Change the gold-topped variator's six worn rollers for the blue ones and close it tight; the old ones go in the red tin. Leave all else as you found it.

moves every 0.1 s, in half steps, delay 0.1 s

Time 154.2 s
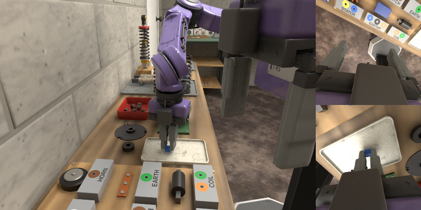C523 R506584377500600500406500534013e524501454 L525531302500600499483501598094e604485276

hold
R500500500500498500496
R500500500500500500504
R500494502
R501474506500500500500
R503448517500498500500
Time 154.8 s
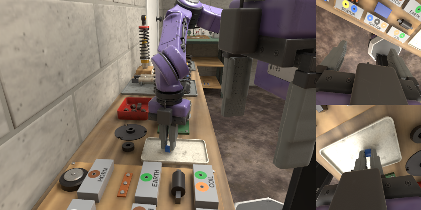C523 R506584377500600500406500534013e524500455 L525531302500600499483501598094e604485276

R509428549501494504500e513456558
R514418584502490509500e521448592
R519414612502486511500e530446618
R520412624504484513500e542448629
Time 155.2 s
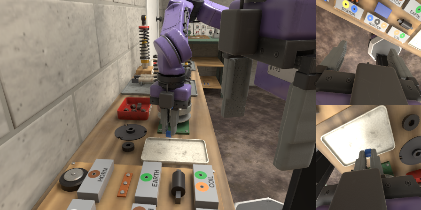C523 R508570389495600500405495529013e528492468 L525531302500600500483500598094e604485276

R522414629504484513500e554456631
R522416629506484513500e562468628
R522416629506484511500e571480626
R522426627506486511500e576494621
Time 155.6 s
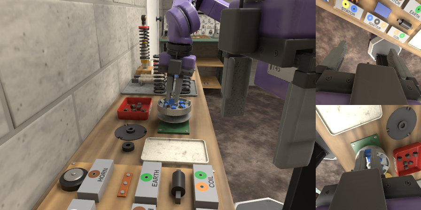C523 R511557408488599500403488521013e538485491 L525531302500600500483500598094e604485276

R519474612506488509500e563518606
R515532589505490507500
R510578555505494505500
R503594527
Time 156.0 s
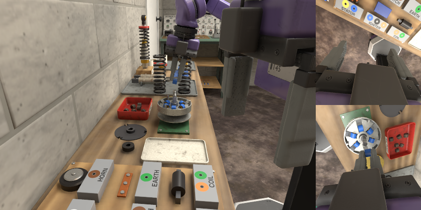C523 R514556427482598502403482514013e546490506 L525531302500600499483500598094e604485276

R502578509
R502552500
R502526500
hold
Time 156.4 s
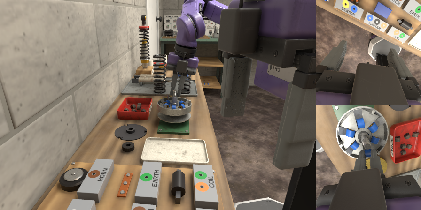C523 R515567428481598503403481513013e544494506 L525531302500600499483500598094e604485276

hold
hold
R500504498e496510501
R500508498e495512503
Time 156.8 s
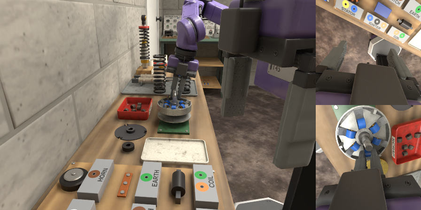C523 R515568428481598503403481513013e544494506 L525531302500600499483501598094e604485276

Re496508501
R502506500
R504504499
R504504499498500498500
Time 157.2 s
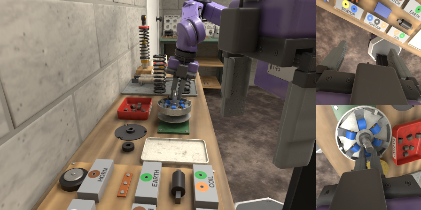C523 R515569428481598503403481513013e543495506 L525531302500600499483501598094e604485276

R500504498498500489500
R498504500496500479500
R496504499495498473500
R496504499496498471500
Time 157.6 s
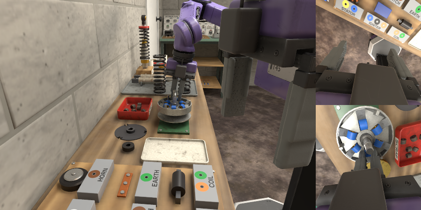C523 R515570428491600501401491513013e543496506 L525531302500600499483501598094e604485276

R496502499498500479500
hold
hold
hold
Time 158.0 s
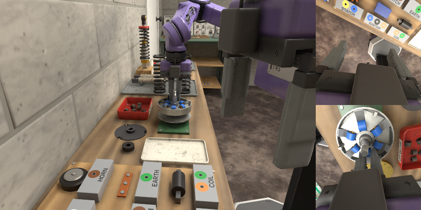C523 R514570428500600500401500513013e542497505 L525531302500600499483501598094e604485276

R502500500500500500510
R502500500500500500505
hold
R500496500
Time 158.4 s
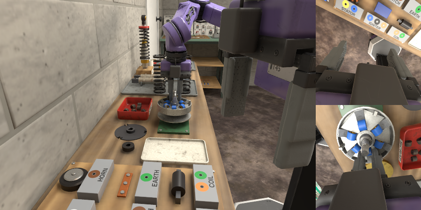C523 R514570428500600500401500513018e542497505 L525531302500600499483501598094e604485276

R500476500
R500450500
R500414500e518470503
R496392497500504500500e519462498
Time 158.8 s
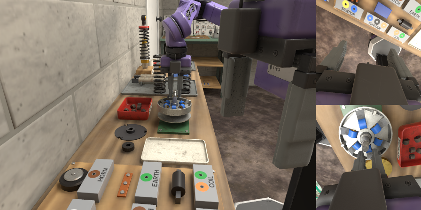C523 R514563428500600500401500513018e543494506 L525531302500600499483501598094e604485276

R474404485500522500500
R449442468500546500500
R426502453500566498500
R413552446500576500521
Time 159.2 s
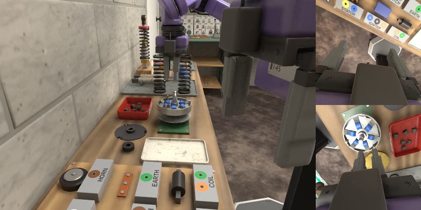C523 R506552422501600500408501540021e542487499 L525531302500600499483501598094e604485276

R407584445500580500500e443510415
R407596445500582502500e442524411
R409598445500584502500e445532408
R411596446500582502500e451538407
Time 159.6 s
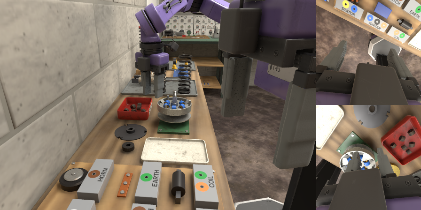C523 R492566414501600501433500574039e532489484 L525531302500600499483501598094e604485276

R422584452500572502500
R435568459498558502500
R454548473498540502500
R471532484500526502500
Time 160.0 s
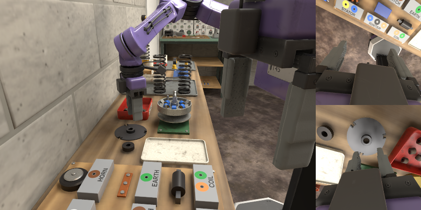C523 R480578407501600500465500594039e527495470 L525531302500600499483501598094e604485276

R485518493500514502500
hold
hold
hold
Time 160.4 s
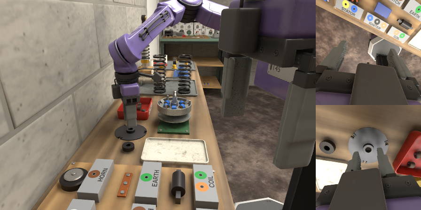C523 R478581406500600500471500596039e526496468 L525531302500600499483501598094e604485276

R500514500500500502500
R500528500
R500536500
R500532500
R500524500
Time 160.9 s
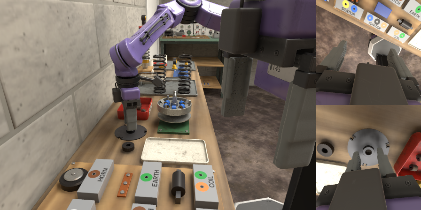C523 R478585406500600500471500596039e525498467 L525531302500600499483501598094e604485276

R500516500
hold
hold
hold
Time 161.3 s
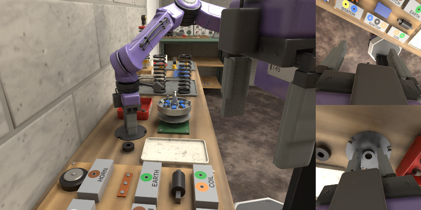C523 R478588406500600500471500596039e525499467 L525531302500600499483501598094e604485276

R500500500500500500461
hold
hold
hold
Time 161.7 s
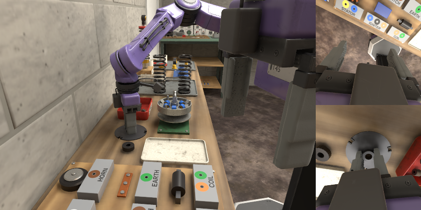C523 R478588406500600500471500596026e525499467 L525531302500600499483501598094e604485276

R500496500
R500474500e502494509
R504446501
R517410507
R536388515
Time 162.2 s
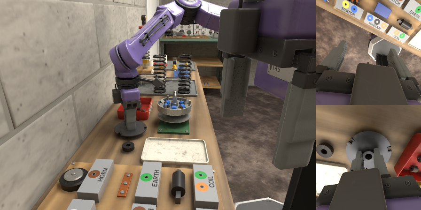C523 R479578406499600500471500596026e526496469 L525531302500600499483501598094e604485276

R564384527e541428559
R589392536e551430573
R606402543e558436579
R611406546e566440578
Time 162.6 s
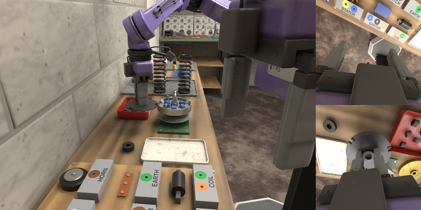C523 R491561411499600499471500596026e534483480 L525531302500600500483500598094e604485276

R615412547e570448577
R612424544e570460571
R587472535
R557524523
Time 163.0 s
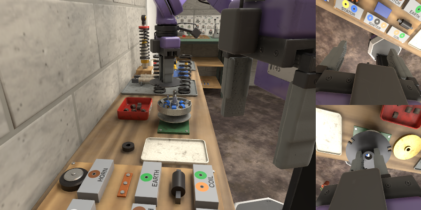C523 R510549419499600499471500596026e546476493 L525531302500600500483500598094e604485276

R528548512
R511544504
R504524501
hold
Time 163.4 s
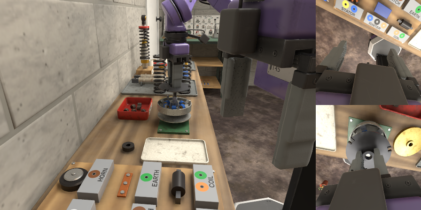C523 R513556420500600500471500596026e545477494 L525531302500600499483501598094e604485276

hold
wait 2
R500502500
R498504502500502500500
R498508502
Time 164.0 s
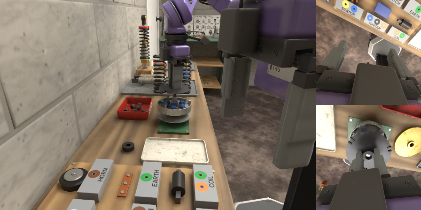C523 R513557420500600500471500596026e545478494 L525531302500600499483501598094e604485276

R498512500
R500514500
R502514500
R502512500
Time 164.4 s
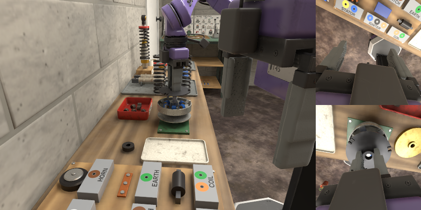C523 R513559420500600500471500596026e544478494 L525531302500600499483501598094e604485276

R500512500e491510502
R500512500
R500512500
R500514500
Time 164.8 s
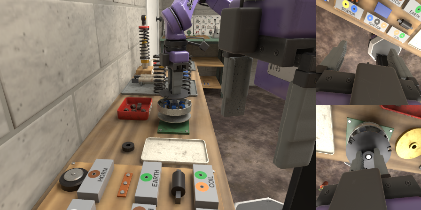C523 R513561420500600500471500596026e543480494 L525531302500600499483501598094e604485276

R500514500
R500514500
R500512500
R500498500
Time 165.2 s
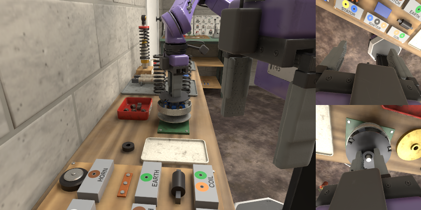C523 R513564420500600500471500596026e542480493 L525531302500600499483501598094e604485276

hold
hold
hold
hold
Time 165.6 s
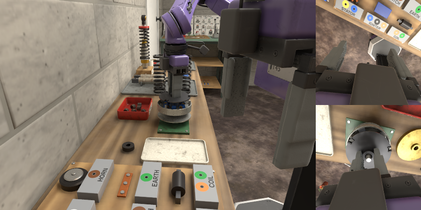C523 R513563420500600500471500596026e543480493 L525531302500600499483501598094e604485276

hold
R498500502
R498500500500498500500
hold
R498502498
R500502498500500500500
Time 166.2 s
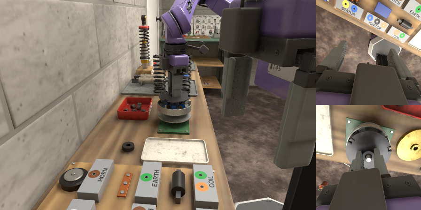C523 R513563420500600500471500596026e542480493 L525531302500600499483501598094e604485276

R502502498
R502502500
R502502502
R499500504
R499500504
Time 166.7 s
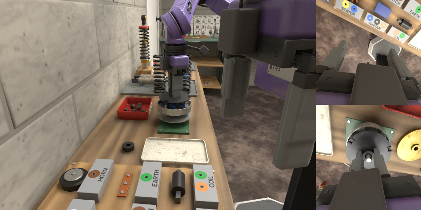C523 R513564420500600500471500596026e543480494 L525531302500600499483501598094e604485276

R498500502
R496500501
R498500500
hold
hold
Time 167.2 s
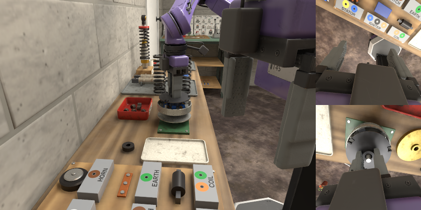C523 R513564420500600500471500596026e542480493 L525531302500600499483501598094e604485276

R500502500
R500506500
R500512500
R500514500
R500514500
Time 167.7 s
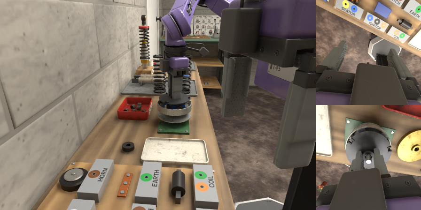C523 R513566420500600500471500596026e542480493 L525531302500600499483501598094e604485276

R500512502
R500514502
hold
hold
